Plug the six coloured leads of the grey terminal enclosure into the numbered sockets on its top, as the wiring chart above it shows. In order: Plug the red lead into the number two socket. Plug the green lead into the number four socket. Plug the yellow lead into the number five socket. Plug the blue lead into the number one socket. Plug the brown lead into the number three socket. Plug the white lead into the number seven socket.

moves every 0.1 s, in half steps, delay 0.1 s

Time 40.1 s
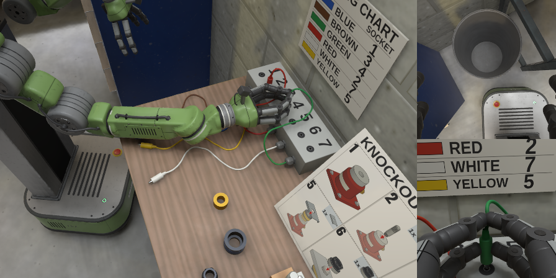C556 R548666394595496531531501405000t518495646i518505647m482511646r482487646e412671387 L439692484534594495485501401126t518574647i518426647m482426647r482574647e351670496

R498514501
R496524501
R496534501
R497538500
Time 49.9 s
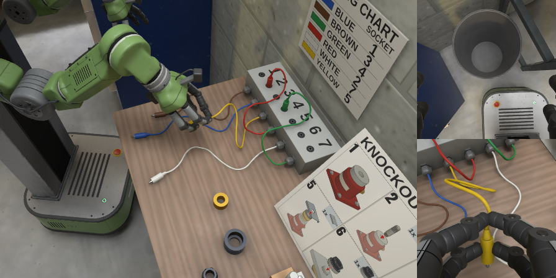C556 R499662377563578500501500400000t518497647i518507647m482512646r482488646e399658388 L439691484534594495485501401126t518574647i518426647m482426647r482574647e351670496

R585480505501490462500
R583484506502490460500
R585488508503490462500
R586496510503490462500
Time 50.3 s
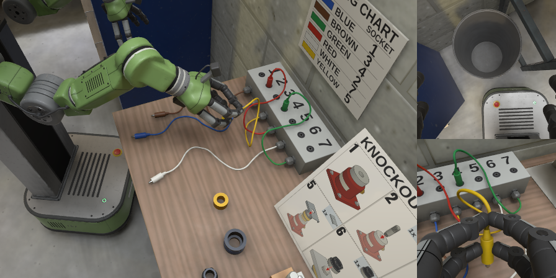C556 R517657378581559507508500400000t518497647i518507647m482512646r482488646e403661387 L439692484534594495485501401126t518574647i518426647m482426647r482574647e351670496

R586500510505490461500
R585508512505490461500
R584514514505490461500
R578522516506490462500
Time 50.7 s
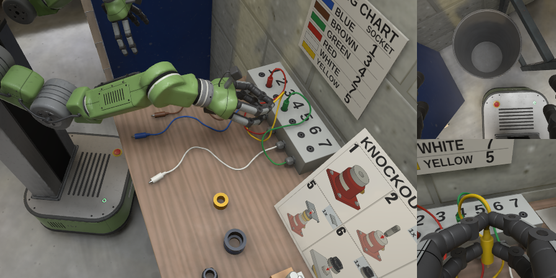C556 R536657381592536514516500401000t518497647i518507647m482512646r482488646e409664386 L439691484534594496485501401126t518574647i518426647m482426647r482574647e351670496

R569526515508488461500
R554530514509488463500
R539532508510490464500
R521526504508494471500
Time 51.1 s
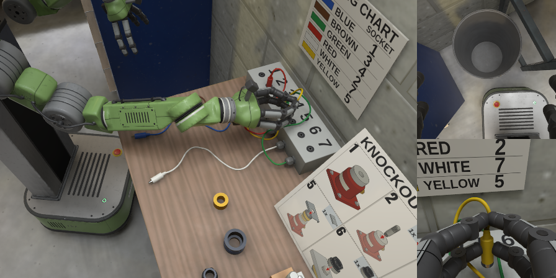C556 R550661384597510524524500403000t518497647i518507647m482512646r482488646e415666384 L439692484534594496485501401126t518574647i518426647m482426647r482574647e351670496

R510518500506496478500
R503508500503498488500
hold
hold
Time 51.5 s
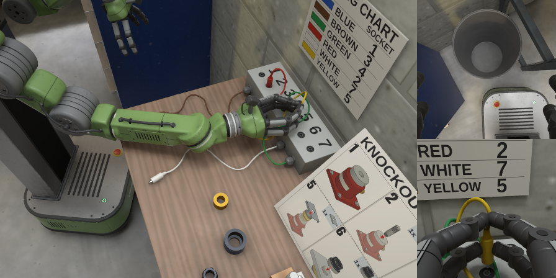C556 R553664384596496526526500403000t518497647i518507647m482512646r482488646e416667384 L439691484534594496485501401126t518574647i518426647m482426647r482574647e351670496

hold
R492500509
R488502514
R488504514
